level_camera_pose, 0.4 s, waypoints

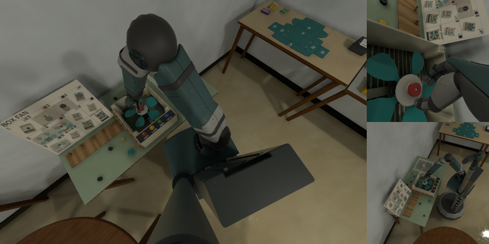R -288 697 386, 23 95 23, -97 21 13, 42, tips 15 18 124, 24 76 125, 7 76 125. Base. Camera 1573, 0 93 36, 100 0 0
R428674347523595523403521513042t500500500i500500500m500500500 B500500500

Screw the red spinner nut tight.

R428672347517579559433553447043i500499500m500501500
